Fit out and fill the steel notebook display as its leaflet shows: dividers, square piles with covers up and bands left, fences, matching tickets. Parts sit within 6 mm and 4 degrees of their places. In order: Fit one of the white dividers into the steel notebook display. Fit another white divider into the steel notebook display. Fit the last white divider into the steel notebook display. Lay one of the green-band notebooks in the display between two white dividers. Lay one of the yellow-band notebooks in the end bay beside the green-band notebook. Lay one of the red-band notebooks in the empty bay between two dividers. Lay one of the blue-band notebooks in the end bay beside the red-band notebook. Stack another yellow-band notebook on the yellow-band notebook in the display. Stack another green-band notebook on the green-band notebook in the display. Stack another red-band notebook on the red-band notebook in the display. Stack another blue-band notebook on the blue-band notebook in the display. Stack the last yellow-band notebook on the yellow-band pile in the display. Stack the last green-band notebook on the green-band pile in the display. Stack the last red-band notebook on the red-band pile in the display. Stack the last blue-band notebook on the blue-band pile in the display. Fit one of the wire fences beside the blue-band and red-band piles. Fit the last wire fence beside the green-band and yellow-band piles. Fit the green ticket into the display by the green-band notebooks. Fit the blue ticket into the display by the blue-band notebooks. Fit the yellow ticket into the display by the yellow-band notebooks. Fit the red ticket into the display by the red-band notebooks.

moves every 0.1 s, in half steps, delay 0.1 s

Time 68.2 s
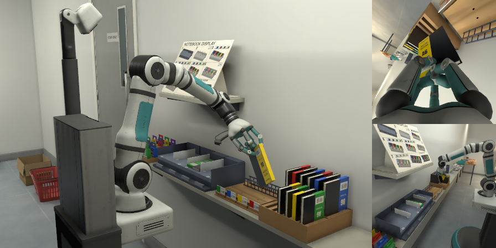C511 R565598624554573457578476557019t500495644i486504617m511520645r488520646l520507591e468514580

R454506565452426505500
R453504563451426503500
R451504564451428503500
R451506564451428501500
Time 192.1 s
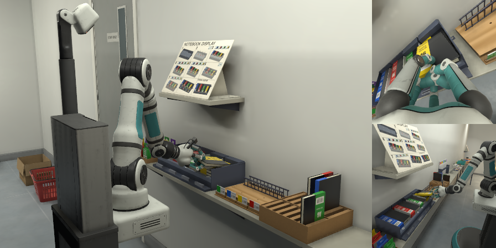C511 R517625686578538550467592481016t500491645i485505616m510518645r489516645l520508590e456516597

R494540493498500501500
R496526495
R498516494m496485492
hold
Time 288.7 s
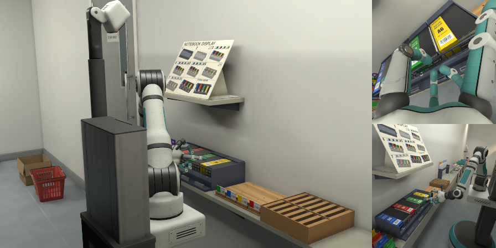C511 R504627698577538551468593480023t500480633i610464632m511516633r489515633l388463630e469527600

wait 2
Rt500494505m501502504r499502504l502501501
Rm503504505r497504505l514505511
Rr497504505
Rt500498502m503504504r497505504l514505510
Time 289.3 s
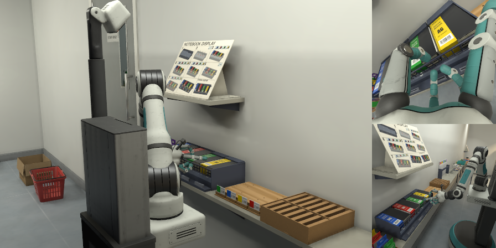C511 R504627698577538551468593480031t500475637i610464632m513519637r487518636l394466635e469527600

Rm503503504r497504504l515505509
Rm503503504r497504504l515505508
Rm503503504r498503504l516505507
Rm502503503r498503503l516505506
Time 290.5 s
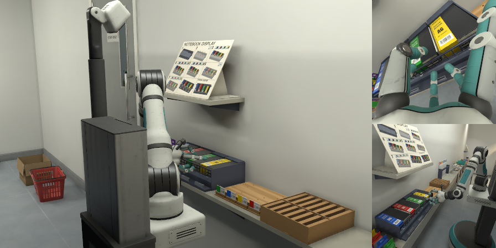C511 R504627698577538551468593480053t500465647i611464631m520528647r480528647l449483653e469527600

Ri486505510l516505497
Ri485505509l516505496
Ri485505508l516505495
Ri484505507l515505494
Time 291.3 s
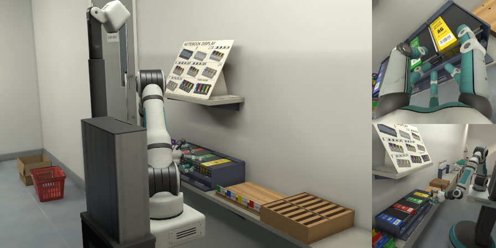C511 R504627698577538551468593480053t500465647i574476651m520528647r480528647l487496642e469527600

Ri483505502l513504491
R499494498i483506501l512504490
R499470498i483506500l511504489
R501448498i483506499l511504489
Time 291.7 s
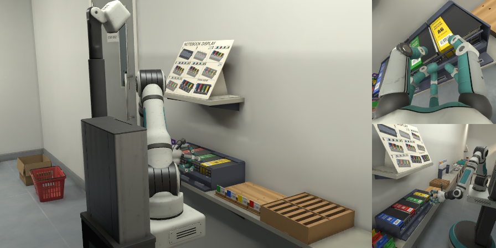C511 R504626698577538551468593479053t500465647i554482654m520528647r480528647l503501631e469527600

R501460496i483505498l510503488
Ri484505497l509503488
R500498500499500498500i484505496l509503487
R500498500i484505495l508503487
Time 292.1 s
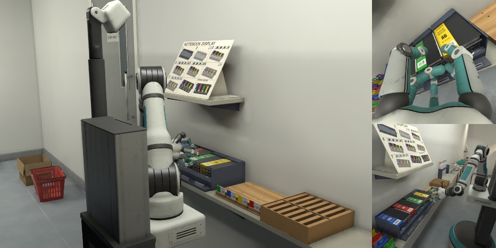C511 R504620698577538551469593479053t500465647i534489652m520528647r480528647l514505617e470524595

Ri485505494l506502488
Ri485505494l503501491
Ri486505493l501500493 B498503500
Ri486505492l500500494 B493509500
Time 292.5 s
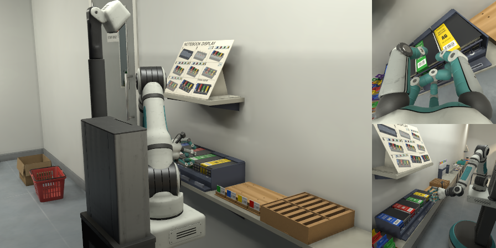C511 R504620698577537551469593479053t500465647i516495645m520528647r480528647l521507604e470524595

Ri487504491l500500494 B488515500
Ri487504491l500500494 B484520500
Ri488504490l499500495 B480525500
Ri488504489l499500496 B476530500
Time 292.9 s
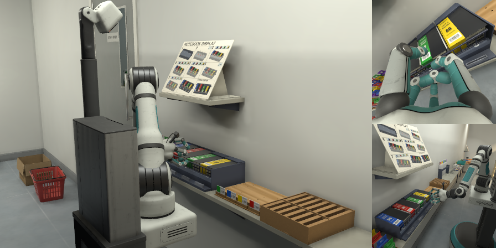C511 R495620701577537551469593479053t500465647i500500635m520528647r480528647l521507597e463524598

Ri489504489 B473534499
Ri490503488 B471536499
Ri491503489 B470538500
Ri494502491 B469539500
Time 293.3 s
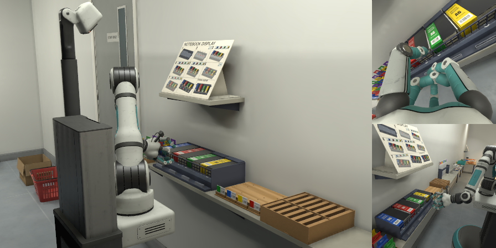C511 R477620707578537551469593479053t500465647i488504622m520528647r480528647l520507593e445524603

Ri496501492 B469540500
B469539500
B471536500
B473533499
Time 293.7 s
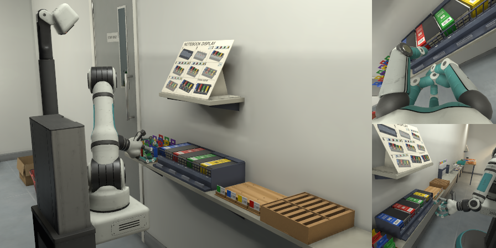C511 R456620714578537551469593479053t500465647i486505618m520528647r480528647l520507592e424524610

B476530499
B480526500
B484521500
B488515500
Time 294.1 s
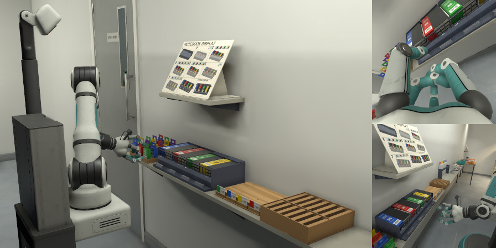C511 R441620719578537551469593479053t500465647i486504618m520528647r480528647l520507592e408524615

B493509500
hold
hold
hold
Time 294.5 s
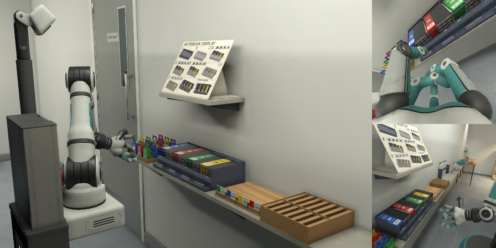C511 R437620720578537551469593479053t500465647i486504618m520528647r480528647l520507592e402524617

hold
hold
hold
hold
R531500479511520516500
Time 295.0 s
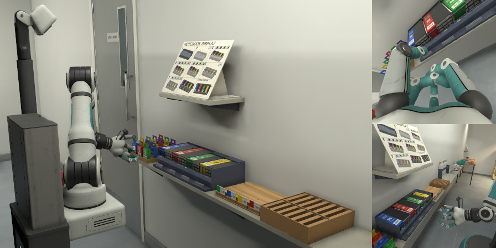C511 R437620720578537551469593479053t500465647i486504618m520528647r480528647l520507592e403524617

R565500457519542532500
R586500443526556542500
R594504434531564545500
R597504431534570547500
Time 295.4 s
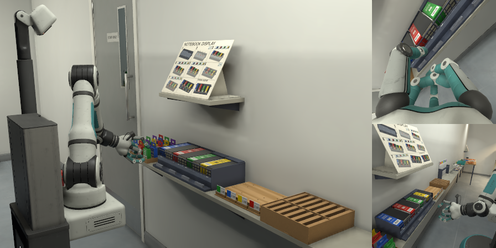C511 R449621712581548535448585502053t500465647i486504618m520528647r480528647l520507592e407522614

R597502431533570545500
R596502429535570542500
R596502427537572542500
R596504427536572540500
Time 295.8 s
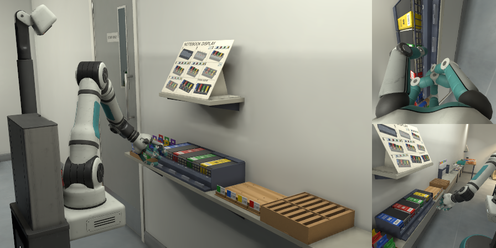C511 R471623696572569509438557554053t500465647i486504618m520528647r480528647l520507592e416519608

R596504427537572537500
R594504428539572535500
R593504426538572533500
R593508424540572530500
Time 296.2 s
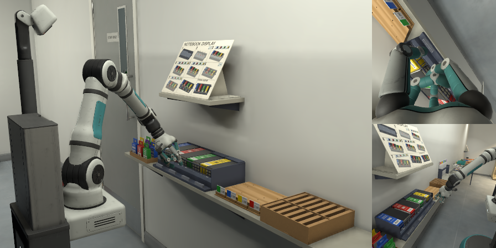C511 R491624680550586498469520593053t500465647i486504618m520528647r480528647l520507592e424517601

R592508426541574528500
R590508429541574526500
R592512435542574524500
R593520447544574523500
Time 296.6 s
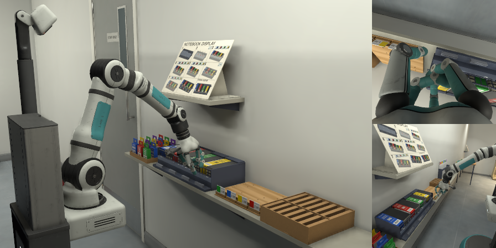C511 R511627664530595504524488596053t500465647i486504618m520528647r480528647l520507592e433517595

R591528460543572521500
R581532477538564516500
R566530492530550512500
R537518498519528507500
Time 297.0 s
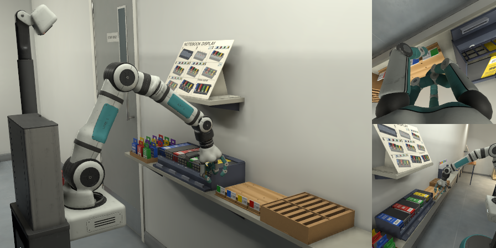C511 R531633656521595521572470562053t500465647i486504618m520528647r480528647l520507592e445521594

hold
hold
hold
hold
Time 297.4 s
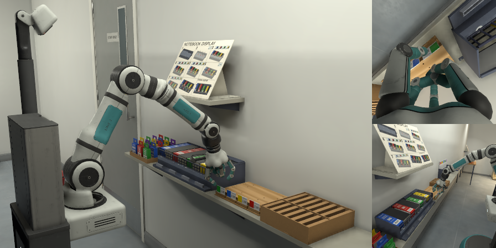C511 R536635656521594526580468550053t500465647i486504618m520528647r480528647l520507592e449522594

R499498498500500500500
Rt500508500m496494501r504494501
hold
Rm496494501r504494501
Rm496494501r504494501
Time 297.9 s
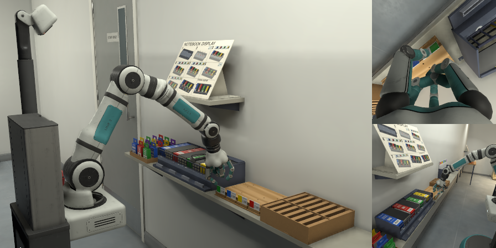C511 R536635656521594526580468550044t500471647i486504618m518525648r482524648l520507592e449522594

Rm495494500r504494500
Rm495493499r505493499
Rm495493498r505493498
hold
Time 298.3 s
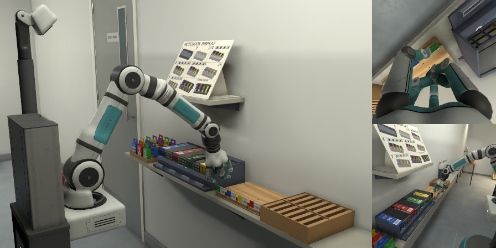C511 R536635656521594526580468550030t500473647i486504618m512517648r488517648l520507592e449522594

hold
hold
R498516499
R498532501502502499500
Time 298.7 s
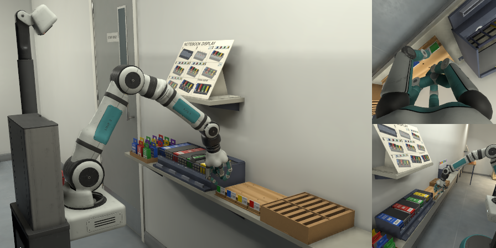C511 R536635656521594526580468550024t500473647i486504618m510513647r490513646l520507592e449522594

R498534501t500501499
R498526499t500502498
R499522496
R499520498t500502498
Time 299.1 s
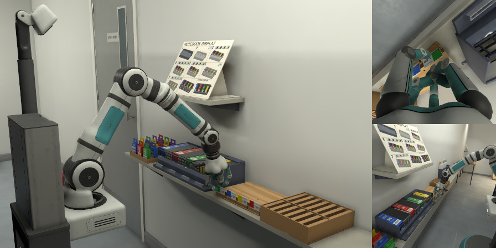C511 R535643656521594527581468549023t500475646i486504618m510513647r490513646l520507592e451524596

R499520498t500502498
R499516498t500503498
R499508498
hold
